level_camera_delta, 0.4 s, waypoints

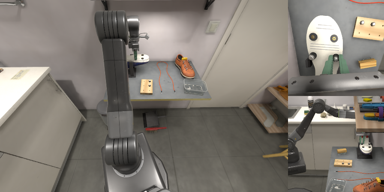R -64 438 778, 0 100 0, 16 0 -99, 15. Camera 608, 0 75 66, 100 0 0

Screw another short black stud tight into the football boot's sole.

R500489500501499500516
